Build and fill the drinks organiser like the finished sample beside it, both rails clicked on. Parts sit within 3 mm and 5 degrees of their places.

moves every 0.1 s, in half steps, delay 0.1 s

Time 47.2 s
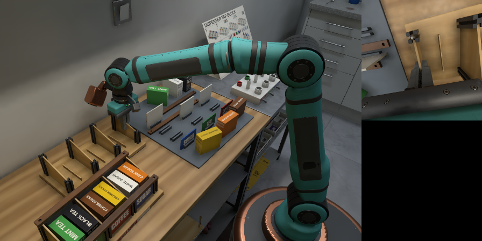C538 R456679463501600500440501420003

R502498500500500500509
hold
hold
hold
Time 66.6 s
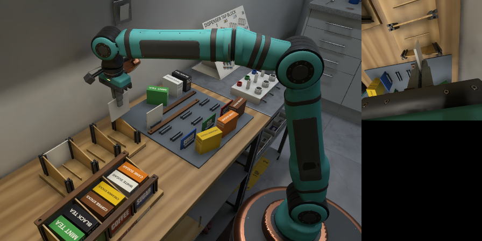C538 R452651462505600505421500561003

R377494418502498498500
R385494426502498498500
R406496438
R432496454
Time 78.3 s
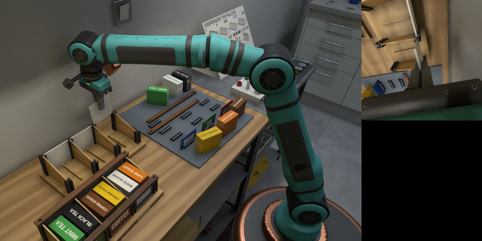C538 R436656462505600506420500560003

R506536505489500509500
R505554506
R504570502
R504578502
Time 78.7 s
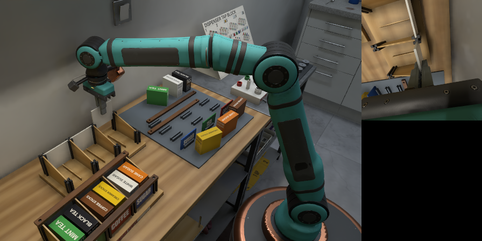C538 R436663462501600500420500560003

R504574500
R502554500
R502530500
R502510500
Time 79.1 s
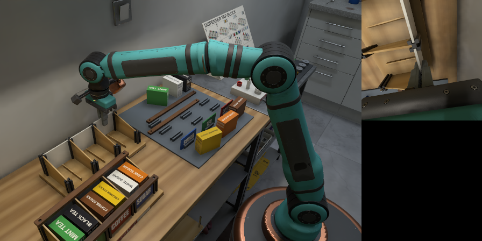C538 R436675462501600500420500560003

hold
hold
R502498500500500500510
R502498500500500500509
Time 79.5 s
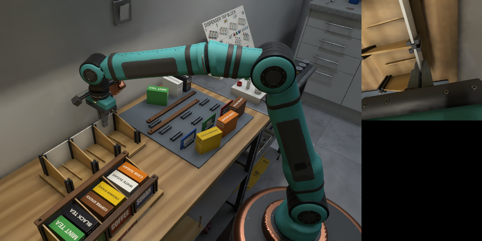C538 R436676462500600500420500560007

hold
hold
hold
hold
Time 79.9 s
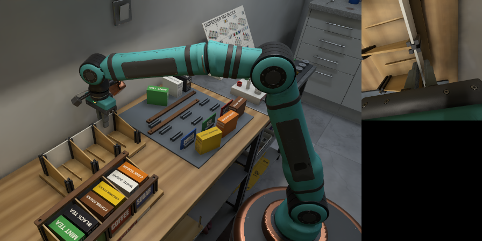C538 R436676462501600500420500560012

hold
R504470500
R506442501500500500508
R525410506
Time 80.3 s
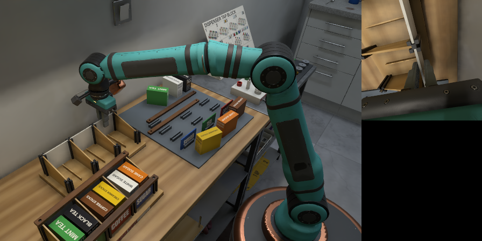C538 R436674462501600500420500560012

R549402510
R590422518
R623454526
R645486532500502500500
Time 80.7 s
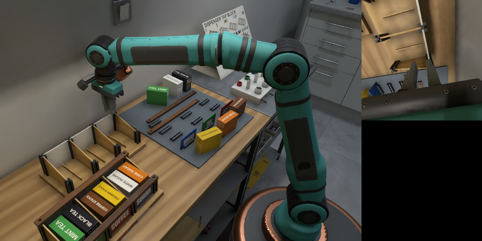C538 R446660464501600500420500560020

R653502533
R655510531500502500500
R655512531500502500500
R655512531500502500500
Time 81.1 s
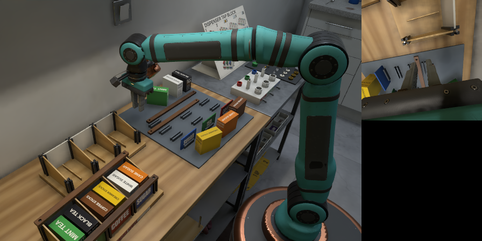C538 R471661470500600500421500561020

R655510531
R655510533500502500500
R653510531
R653512533500504498500
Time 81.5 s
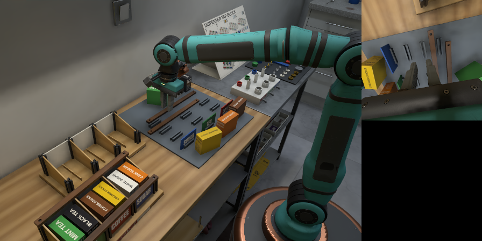C538 R497663475500600500421500562020

R653512531
R649512531
R639510528502502500500
R614508522
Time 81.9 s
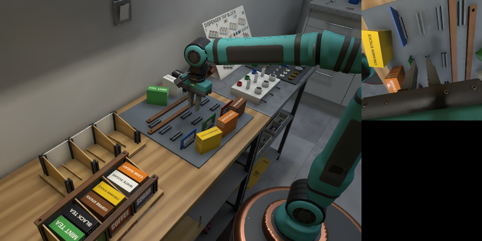C538 R523665480500600499422500563020

R586504517
R551502510
hold
R508498501
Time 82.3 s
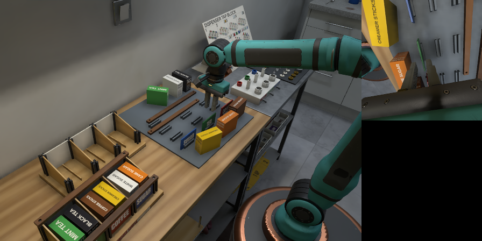C538 R536667483499600500423500564020

hold
hold
R502520500
R502544500
R502564500
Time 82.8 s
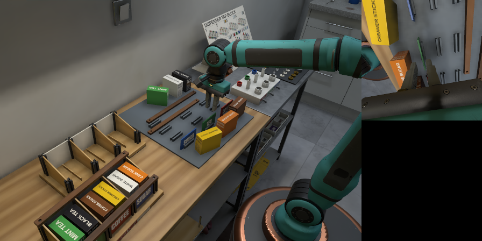C538 R537667483500600500423500563020

R500568500
R502568498
R500564498
R502550500
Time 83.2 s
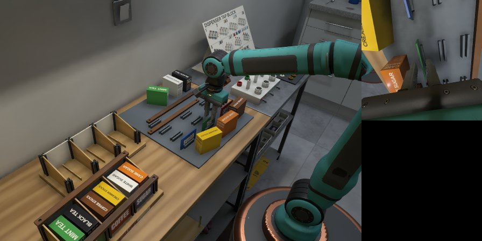C538 R537679483500600500423500563020

R502530500
R502512500
hold
hold
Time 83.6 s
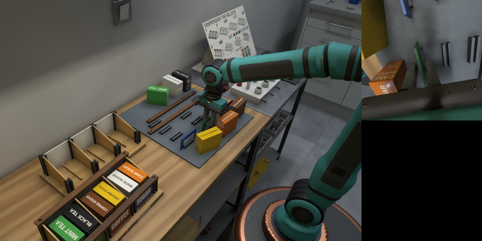C538 R537686483500600500423500563020

R502498500500500500480
hold
hold
R500498498
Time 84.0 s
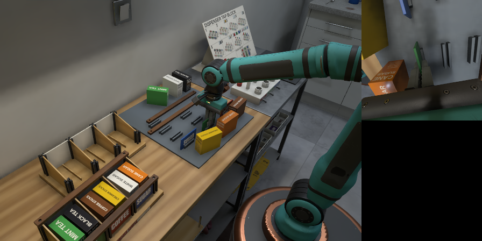C538 R537686483500600500423500563004

hold
hold
hold
R502470500
R498440496
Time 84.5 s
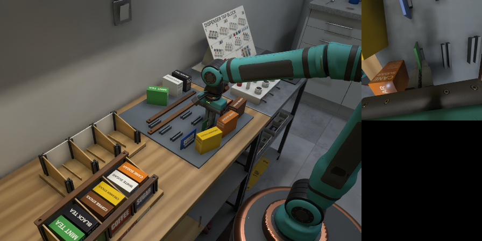C538 R537686483500600500423500563003

R476412480
R450404460
R418418439502500498500
R397442421502498498500
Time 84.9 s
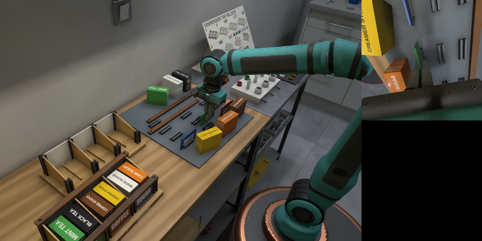C538 R534674481500600500423500564003

R382466410502498498500
R377478404
R375484404500498498500
R373486405502498498500
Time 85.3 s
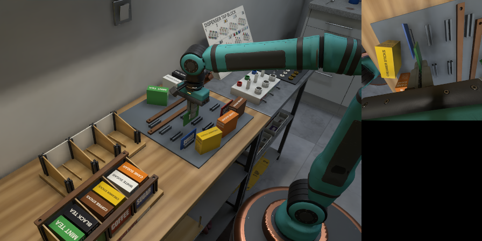C538 R517666469502600502422500563003

R373488405
R373488405502498500500
R375488404
R375488404502498500500
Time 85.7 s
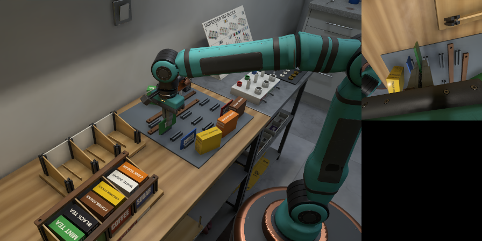C538 R493664451503600504422500562003

R375488404
R375488404502498498500
R375486406
R375486406
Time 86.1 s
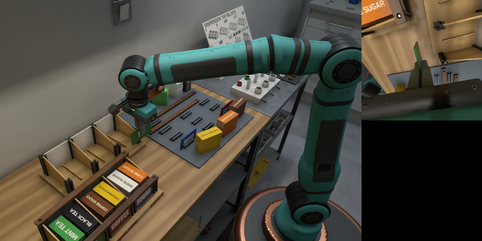C538 R471662435504600506421500561003

R375486406502498500500
R377486406
R380486408502498498500
R390488415
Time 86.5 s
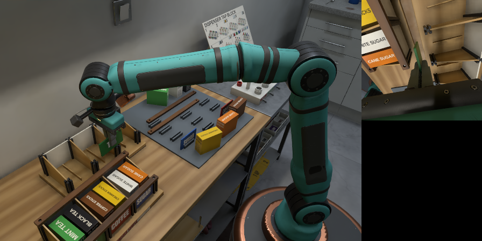C538 R450660419505600507420500561003

R410490430
R433492448500500500500
R461492471
R483494487
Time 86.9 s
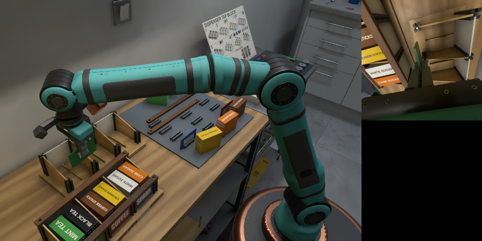C538 R434658407507599508420501560003

hold
hold
hold
R504518500
R504538500
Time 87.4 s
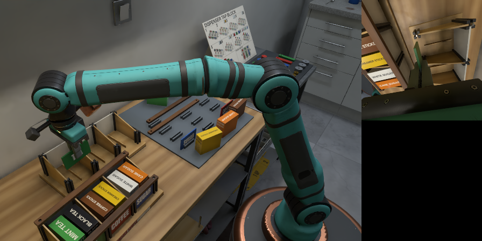C538 R430658404506599508420501560003

R504550500
R504548500
R504538502
R502526500
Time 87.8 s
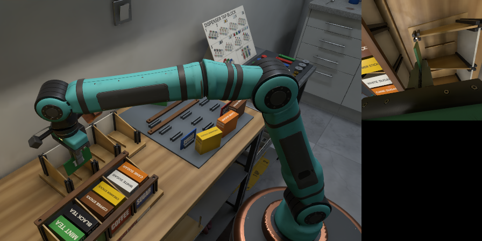C538 R430666404507599508420501560003

R502516500
R500510498
R502510498494500505500
R502512500491500509500
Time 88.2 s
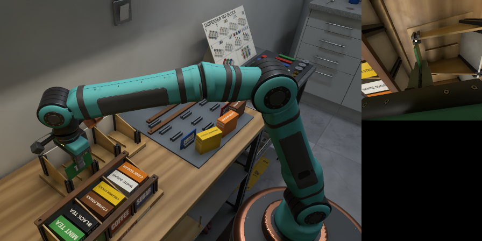C538 R430670404507599508420501560003

R504522502487500511500
R504534502489500509500
R504552502
R502560502
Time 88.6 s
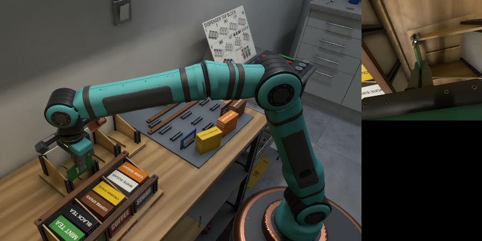C538 R431674404502600501420500560003

R502550500
R502530500
R502512500
hold
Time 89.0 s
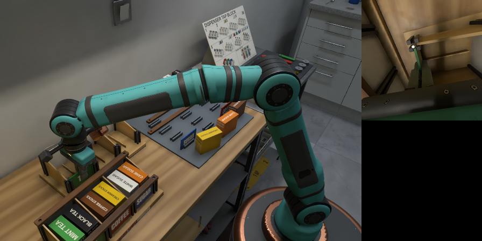C538 R431682405501600500420501560003

R502498500
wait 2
R502498500500500500510
R502498500500500500509
hold
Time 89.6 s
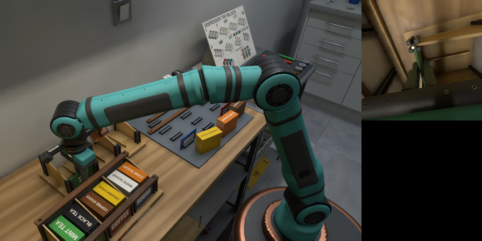C538 R430683404501600500420500560013

hold
hold
hold
hold
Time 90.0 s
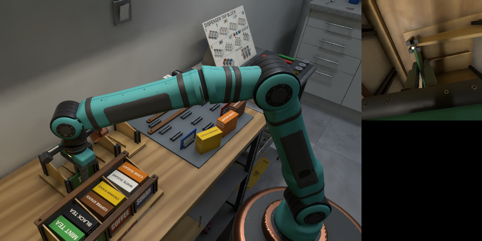C538 R430683404501600500420501560012

hold
hold
R502470500
R506440503
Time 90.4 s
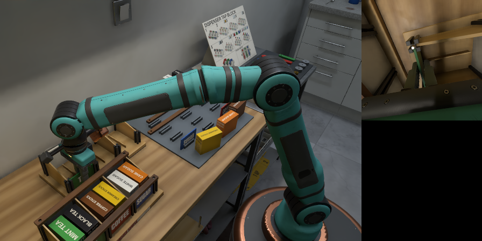C538 R430683404501600500420501560012

R526410518
R549400536
R578416562
R601444580
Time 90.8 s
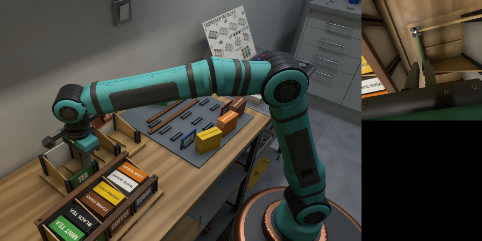C538 R435670408501600500420500560012

R617474594
R623490598500502500500
R625496600
R625498598
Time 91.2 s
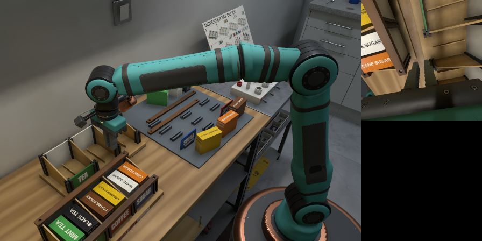C538 R452665422500600500420500560012

R625498598
R625500598
R625500600502502500500
R625500600
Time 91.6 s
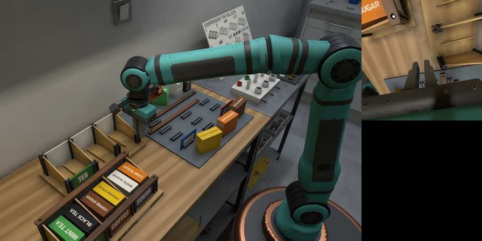C538 R475665440500600499421501561012

R625498600
R623498598
R623498598
R623498598502502500500
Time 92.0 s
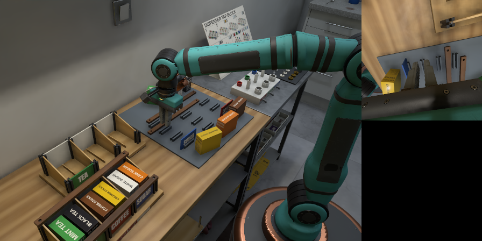C538 R496666457500600500421500562012

R625498600
R625500600
R625500600500502498500
R623500600
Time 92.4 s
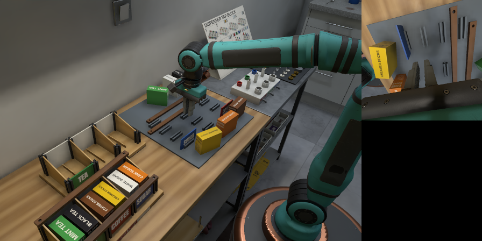C538 R517666474499600500422500562012

R623498600
R623498598
R619498594
R612500589504502500500
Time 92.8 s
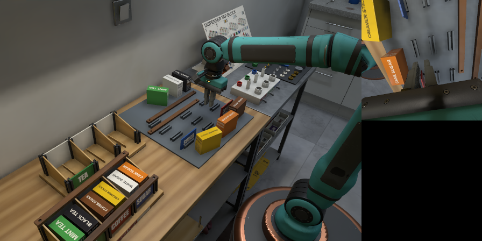C538 R538666491500600499422501563012

R593500574
R571498556
R541496535502500498500
R519498516
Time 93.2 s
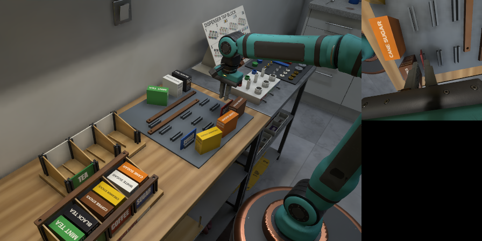C538 R553666503499600500423500564012

hold
hold
hold
R500520500
R500544500
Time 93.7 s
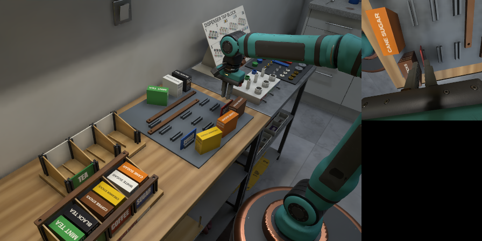C538 R554667504500600500423500563012

R500564498
R500568498
R502568498
R502564500
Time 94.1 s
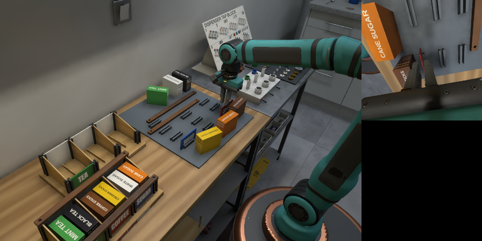C538 R554676504500600500423500563012

R502550500
R502530498
R502512498
hold
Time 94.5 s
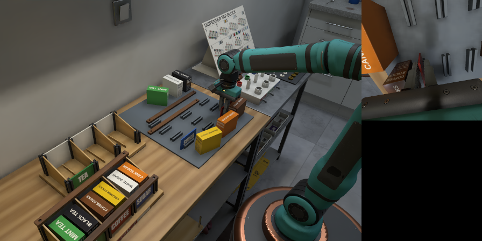C538 R554685504500600500423500563012

hold
R500498500500500500488
hold
hold
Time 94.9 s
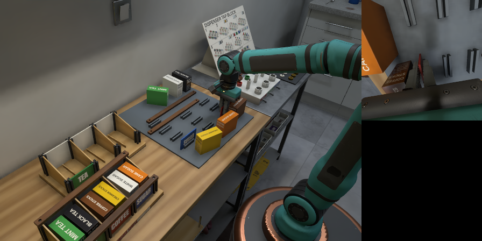C538 R554686504500600500423500563009

hold
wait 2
R500468498
R495440492
R468418473
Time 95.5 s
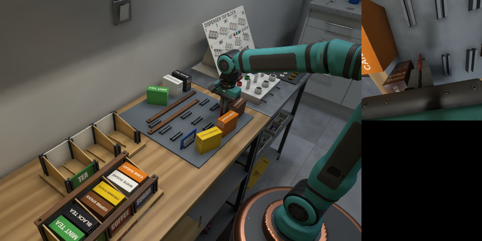C538 R554685504500600500423500563003

R433420448502500500500
R401438424
R382458410502498498500
R375474402
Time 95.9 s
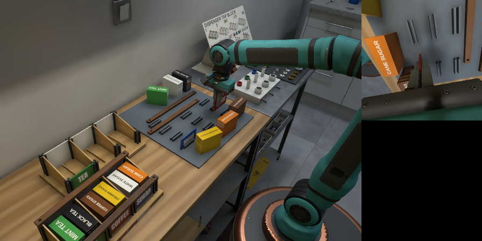C538 R542671495501600501423500563003

R371480399502498500500
R371482397502498500500
R371484397
R371484399500498500500
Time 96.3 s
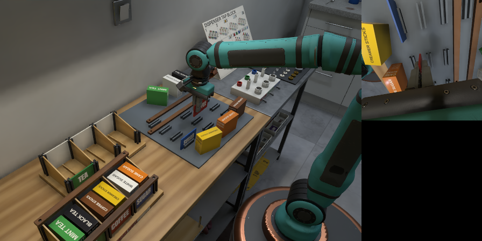C538 R523668481502600503422500563003

R369484399500498500500
R369484399502498498500
R369484399
R371484399
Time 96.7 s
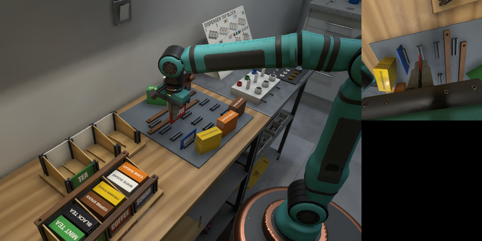C538 R498665462504600505421500562003

R371484399500500500500
R371484399502498500500
R371484401
R371484401502498498500
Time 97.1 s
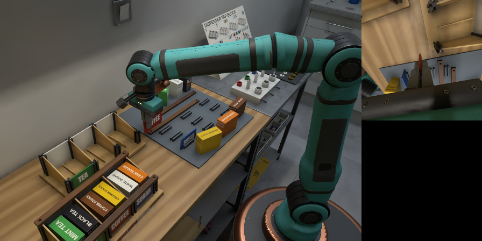C538 R476662445505600506421500561003

R371484403
R375484404502498498500
R384484410
R405486424
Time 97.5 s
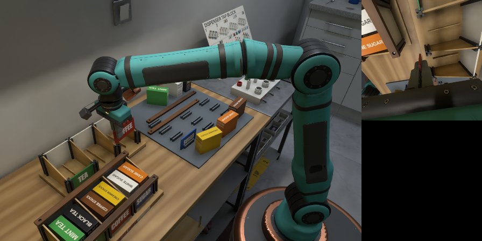C538 R453660428506599508420500560003

R429490444
R459492467
R481494486
hold
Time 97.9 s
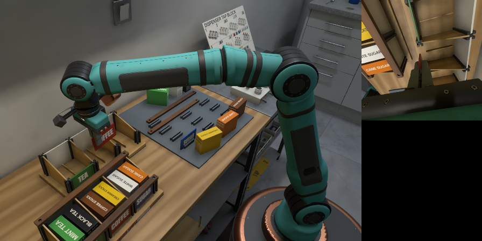C538 R442659419506599508420500560003

hold
hold
R502518500
R502540500
R502552500
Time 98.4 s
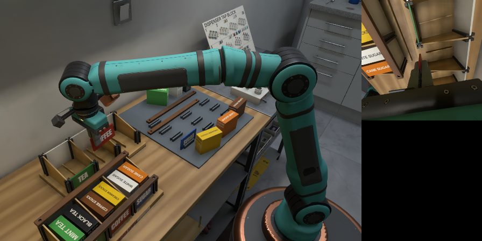C538 R441659419506600508420500560003

R504550500
R502538500
R502526500
R500516498
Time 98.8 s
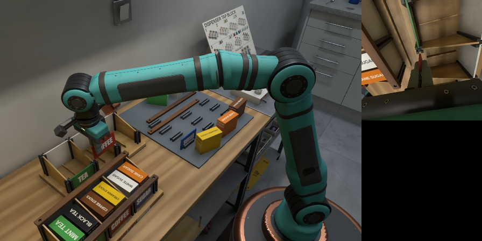C538 R441668419506600508420500560003

R502510498
R502508498496500504500
R502510500491500509500
R504518502487500509500
